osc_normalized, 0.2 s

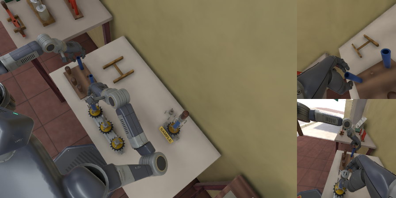R 352 83 985, -37 23 -90, 49 87 2, 16, tips 14 27 124, 15 70 125, 6 45 63, -10 43 56, -22 42 51. L 515 356 870, 0 0 -100, -97 24 0, 34, tips 15 -23 124, 24 -72 125, 6 -72 125, -10 -40 66, -22 -39 60. Base. Camera 148 -294 1946, 36 16 -92, 60 -79 10

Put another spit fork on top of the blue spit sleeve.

[0.045, -0.028, 0.071, 0.000, 0.000, 0.000, 0.48, 0.004, -0.035, 0.000, 0.000, 0.014, 0.000, 0.000, -0.001, 0.032, 0.002, -0.006, 0.026, -0.004, -0.004, 0.019, -0.003, -0.002, -0.019, 0.000, 0.000, 0.000, 0.23, 0.000, 0.000, 0.000, 0.000, -0.007, 0.000, 0.000, 0.000, 0.000, 0.000, 0.000, 0.000, 0.000, 0.000, 0.000, 0.000, 0.000, 0.000]
